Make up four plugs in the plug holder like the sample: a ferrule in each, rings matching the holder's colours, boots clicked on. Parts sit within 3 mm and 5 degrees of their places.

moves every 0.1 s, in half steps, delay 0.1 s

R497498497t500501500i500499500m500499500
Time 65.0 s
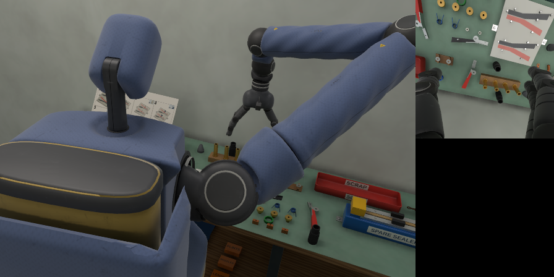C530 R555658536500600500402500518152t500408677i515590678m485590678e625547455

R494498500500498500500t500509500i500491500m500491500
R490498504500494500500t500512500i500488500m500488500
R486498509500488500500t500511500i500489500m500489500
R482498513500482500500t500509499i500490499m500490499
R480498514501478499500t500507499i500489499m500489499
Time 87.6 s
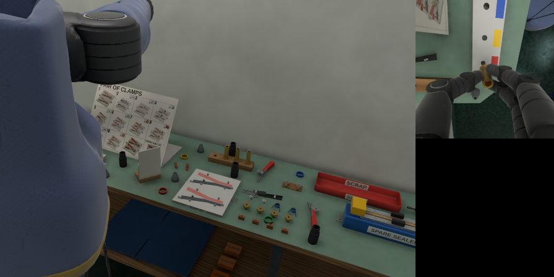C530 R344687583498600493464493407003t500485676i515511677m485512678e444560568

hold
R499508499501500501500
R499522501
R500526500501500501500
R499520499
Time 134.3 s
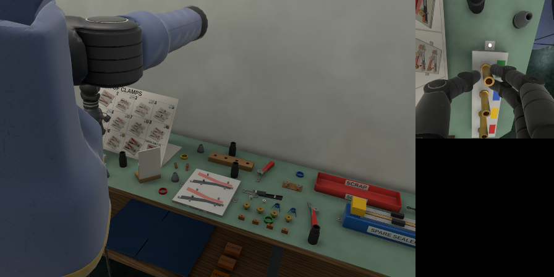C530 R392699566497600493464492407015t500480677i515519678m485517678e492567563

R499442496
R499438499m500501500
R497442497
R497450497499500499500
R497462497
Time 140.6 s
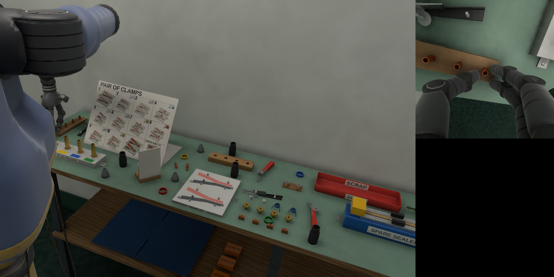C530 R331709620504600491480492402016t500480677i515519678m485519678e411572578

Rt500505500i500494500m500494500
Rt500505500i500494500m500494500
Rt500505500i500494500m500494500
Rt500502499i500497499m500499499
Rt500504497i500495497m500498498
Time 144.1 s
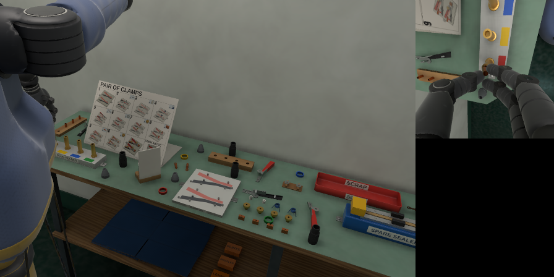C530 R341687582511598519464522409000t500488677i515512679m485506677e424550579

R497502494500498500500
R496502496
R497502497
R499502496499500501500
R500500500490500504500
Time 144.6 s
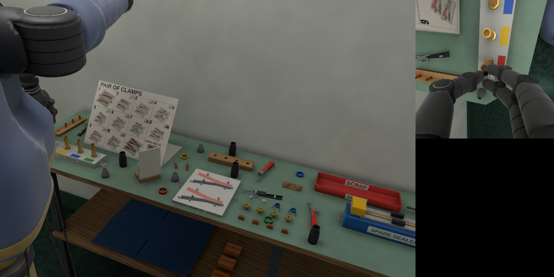C530 R341688582510598519464521409000t500488677i515512679m485506677e424551579

R503500506479500507500
R504500510472500512500
R506500511470500513500
R501498507480500509500
hold
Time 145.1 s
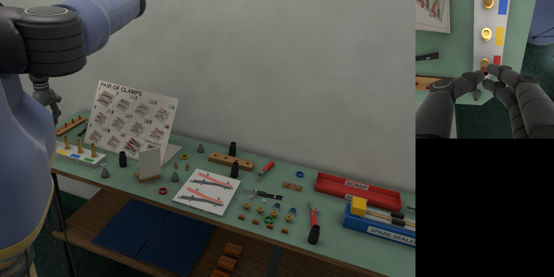C530 R342689584502600498464499407000t500488677i515512679m485506677e435554578

hold
Rt500504499i500492497
R499500499499500501500
R501508501492500503500
R503516506486500506500
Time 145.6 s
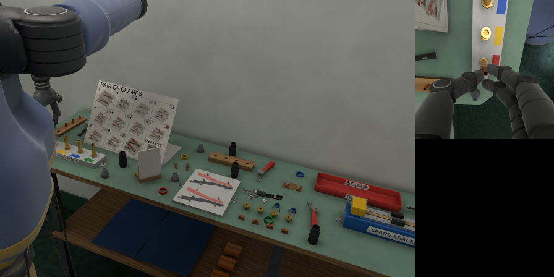C530 R341689583501600496464497407000t500488677i515511679m485506677e437555578

R501514504
hold
R497496497500500500500
hold
Rt500503499i500494498
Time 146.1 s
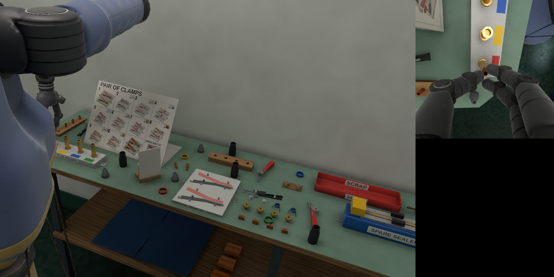C530 R342692584499599490464490407000t500488677i515511679m485506677e439558578

Rt500501499i500498499
Rt500499500i500501500m500501500
Rt500498500i500502500m500503500
Rt500497500i500503500m500504500
Rt500496500i500504500m500505500
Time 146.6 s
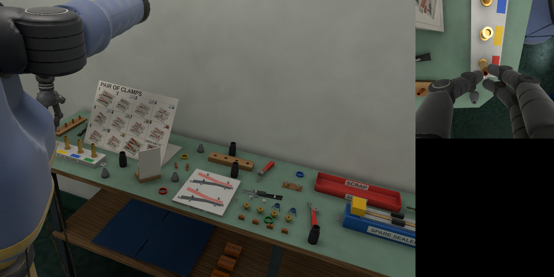C530 R342692584499599490464490407002t500486677i515513679m485507676e439558578

Rm500505501
Ri500502499m500505501
Ri500500499m500504501
Rt500500499m500503501
hold
Ri500499500
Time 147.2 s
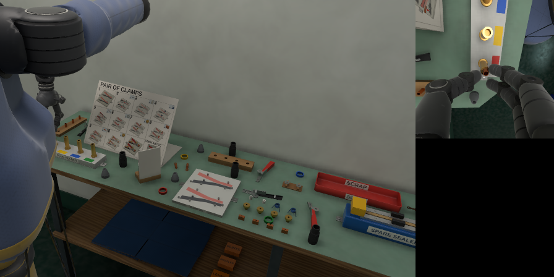C530 R342692584499599490464490407010t500483677i515516678m485514678e439558578

Rm500501500
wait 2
R497478497t500496500i500504500m500504500
R497462500m500504500
R497462514
R495476531499498499500e489482503
R491494561500494497500e468488504
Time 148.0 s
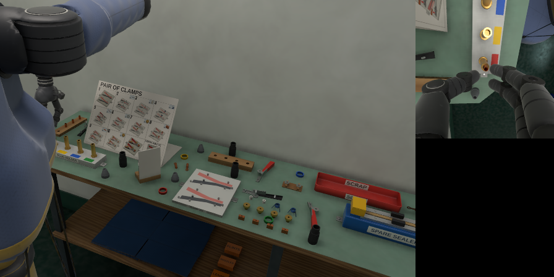C530 R342686586499600490464490407017t500479676i515519678m485519678e440555578

R485508589500490497500e452502506
R482516612503488497500e436508505
R484524622503486497500
R484524619503484497500
R484522608504486496500
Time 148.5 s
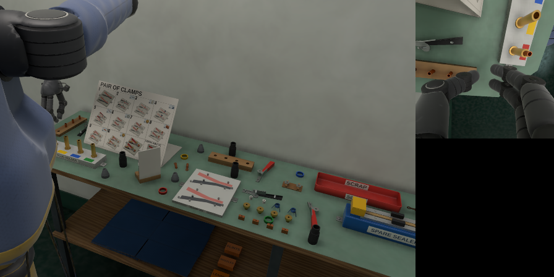C530 R338690610502599489473490404018t500479676i515519678m485519678e426555579

R486526585506490497500e421522498
R491528561504494499500
R496530533
R499532510
R500518500
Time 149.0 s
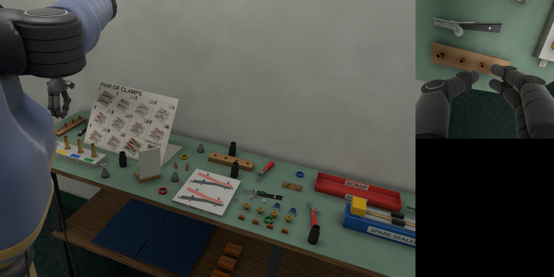C530 R336697631504599490480491402018t500479676i515519678m485519678e409560578

hold
R497498497
hold
hold
hold
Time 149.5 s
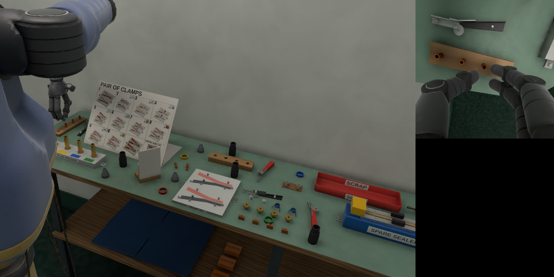C530 R335700631504600491480492402018t500479676i515519678m485519678e408562578

R500510497
R500522497
R499530496
R499528499
R500524497
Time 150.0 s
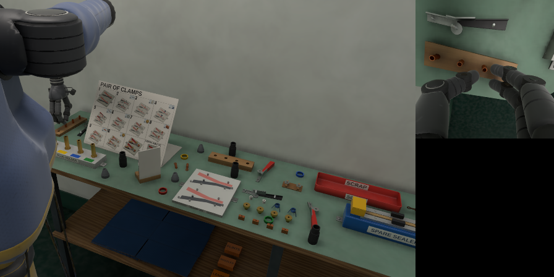C530 R335705631504600491480492402018t500479676i515519678m485519678e407565578

R499516496
R500506497
R500500497
hold
hold
Rt500504500i500494500m500495500
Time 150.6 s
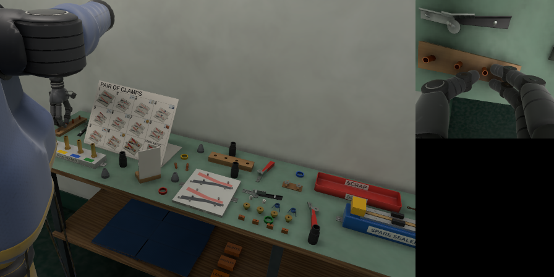C530 R336709631504600491480492402018t500479676i515519678m485519678e406569578

hold
Rt500504500
Rt500504500i500494499m500495500
Rt500504500i500494499m500495500
Rt500504500i500495500m500495500
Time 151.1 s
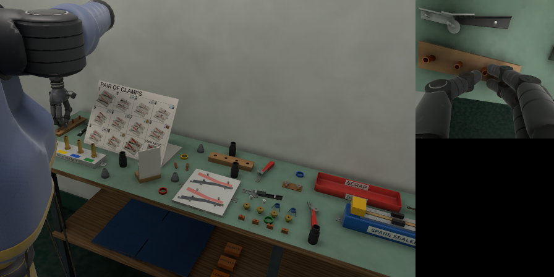C530 R336709631504600491480492402006t500484676i515512678m485513678e406569578

Rt500499500i500501500m500495500
Rt500501500i500499500m500499500
Rt500504498i500496498m500499499
Rt500505498m500499498
R499492499t500505498i500495498m500498499
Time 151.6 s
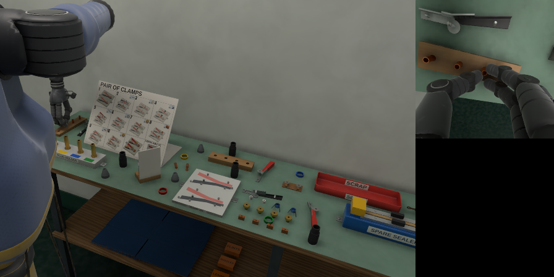C530 R336709631504600491480492402002t500486676i515511678m485509678e406568578

R499482499
R500474497
R499470496
R499476496
R497488497
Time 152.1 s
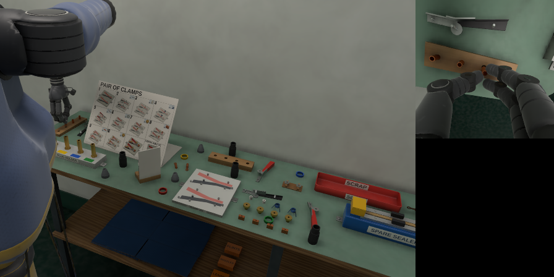C530 R336704631504600491480492402000t500487676i515511678m485507677e408566578

hold
hold
hold
R503480486
R510464470503502500500
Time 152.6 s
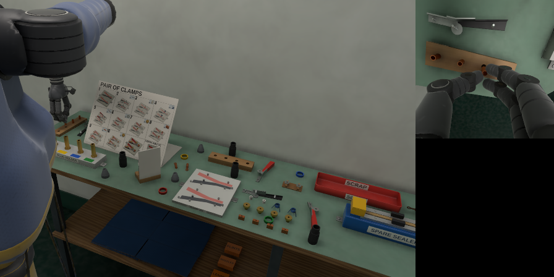C530 R336703631504600491480492402000t500487676i515511678m485507677e408565578

R518454445507504499500
R528452421510506496500
R533450404513508496500e575454501
R537450394516510496500e571452497
R539450387518512493500e561458495
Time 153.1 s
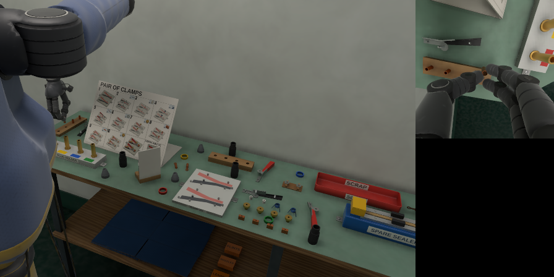C530 R343691613506600501475502403000t500487676i515511678m485507677e425554579

R537452385518512493500e544466495
R533456392517510494500e524468496
R533464398516510493500e510472496
R530476409510508493500e500482497
R523490428506506494500
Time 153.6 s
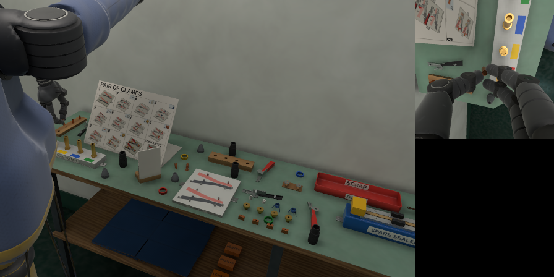C530 R353680585511598518466521408000t500487676i515511678m485507677e436543578

R517508449504504496500
R511524466
R506530483500502497500
R501528493
R497516497
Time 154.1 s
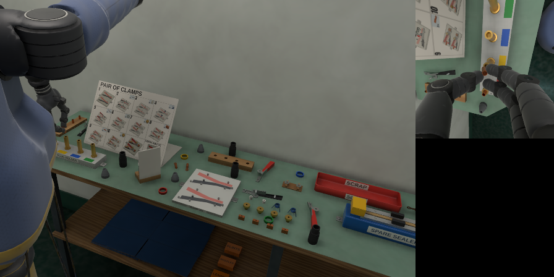C530 R357684575514597520464524410000t500487676i515511678m485507677e435545578

R497502497
hold
hold
R499504499
R499510499500500497500
